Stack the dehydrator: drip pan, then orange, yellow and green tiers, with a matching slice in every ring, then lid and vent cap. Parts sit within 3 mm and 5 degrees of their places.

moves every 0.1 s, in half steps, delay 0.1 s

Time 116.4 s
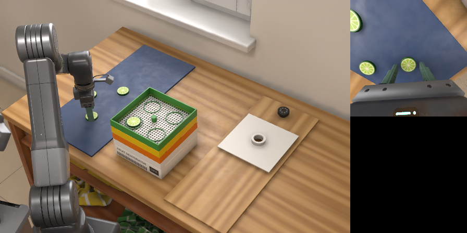C543 R410833612500600500514500401059e400708548

R500506498500502500500
hold
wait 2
R500498498500500500483
hold
hold
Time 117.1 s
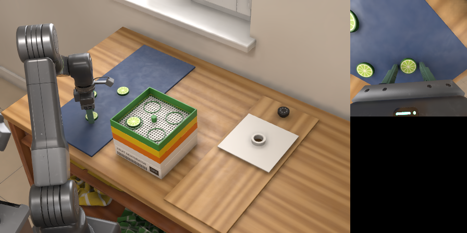C543 R410834612500600500513500401055e400708548

hold
hold
hold
R500488498
R500470498
R509444496
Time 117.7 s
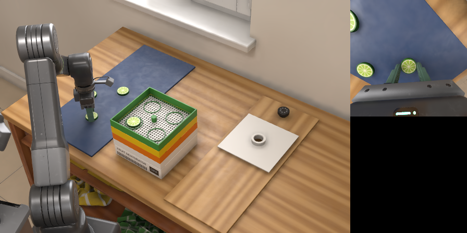C543 R410833612500600500513500401043e400707547

R522420490
R538408483
R551408478
R558412475
R558412475
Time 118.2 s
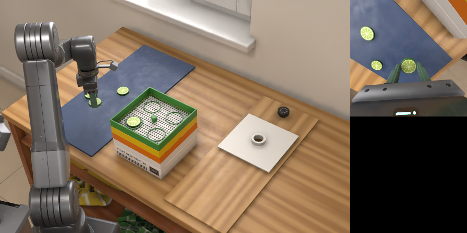C543 R419811608500600500513500401043e406697532

R558412477
R558414475
R565426472
R576442468
R585466464
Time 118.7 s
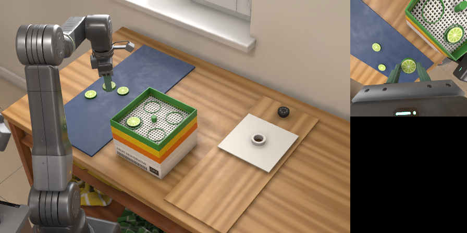C543 R436789601500600500513500401043e412691520

R593486461
R598498460
R598502458
R585524464
R558558475
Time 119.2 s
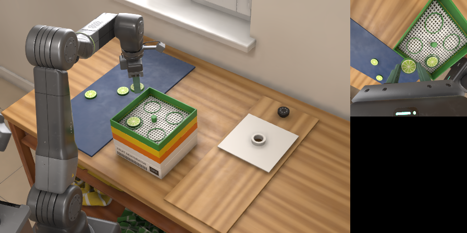C543 R462787591500600500513500401043e421691518

R531572486
R511564494
R501544496
R498524498500500500500
R498510498
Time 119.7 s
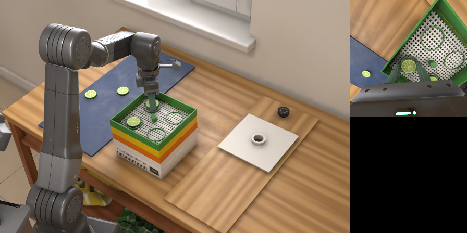C543 R468803588500600500513500401043e425694523

hold
hold
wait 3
R496500499
hold
hold
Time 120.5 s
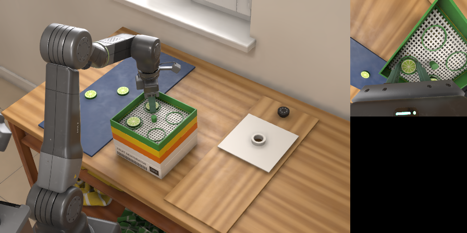C543 R468803588500600500513500401043e425694524

hold
R498498498500500500515
hold
hold
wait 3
R498488498
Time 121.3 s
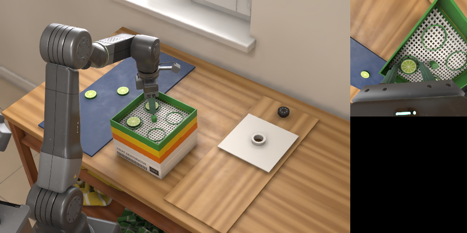C543 R468803588500600500513500401058e425694524

R498470498
R495448507
R487426522
R473432546
R458464569
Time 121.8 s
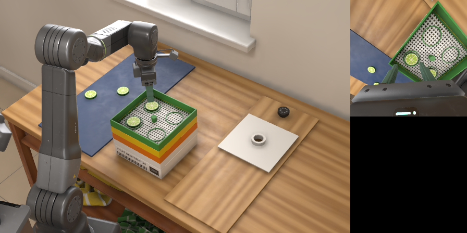C543 R463788596500600500513500401058e422692521

R448490588
R447498593
R448508589
R448522586
R454540579
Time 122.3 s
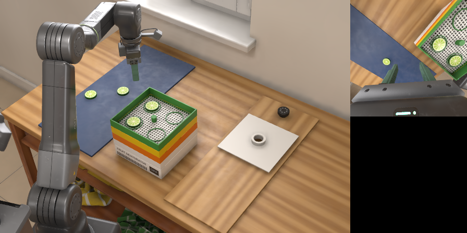C543 R451790619500600499513499401058e418701538

R460558569
R463572564
R464578560
R466580557
R466580557
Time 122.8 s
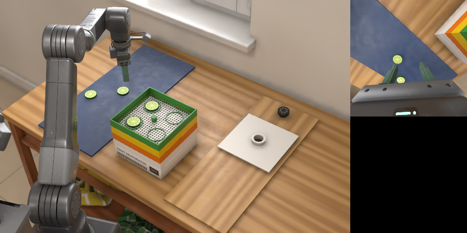C543 R440810637500600499513499401058e415715555

R472580549502498500500
R478582538
R487570522
R495550507
R498526500
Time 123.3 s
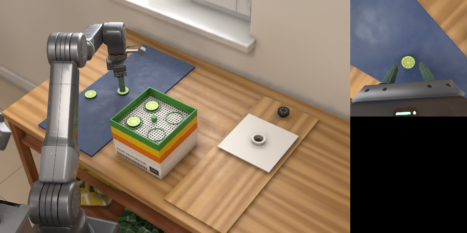C543 R435830646500600500514500401058e413728567

R500508498
hold
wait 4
R502498498
hold
hold
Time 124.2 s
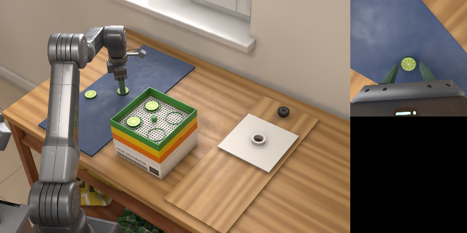C543 R436831646500600500514500401058e414729567

hold
R500506498
R500514498
R500516498
R500512498
hold
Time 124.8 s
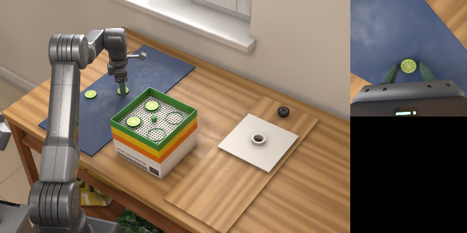C543 R436834646500600500514500401058e414730568

R498500498
hold
hold
R500498498500500500483
hold
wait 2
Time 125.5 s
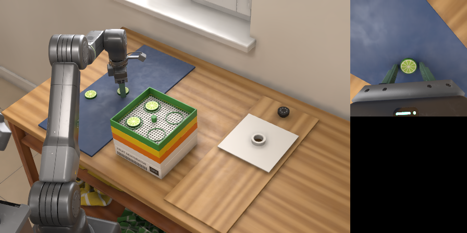C543 R436834646500600500514500401046e414730568

hold
hold
R500496498
R500478498
R503456496
R511430486
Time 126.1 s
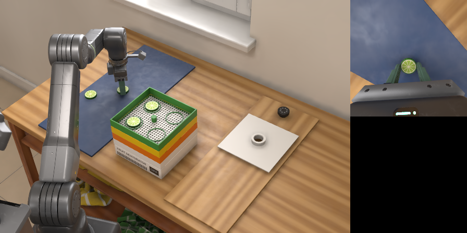C543 R436830646500600500514500401043e414728566

R520412471
R529404457
R534408450
R537410446
R537412446
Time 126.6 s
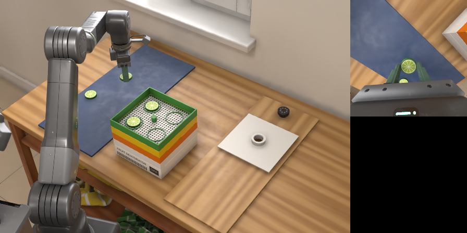C543 R444805635500600500514500401043e417713553

R537412446
R538416444
R543436435
R551458427
R559478418
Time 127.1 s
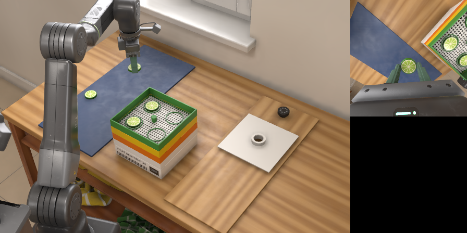C543 R455787618499600500514500401043e420700537

R562492412
R563498410500502498500
R561500410
R561498410
R563498410
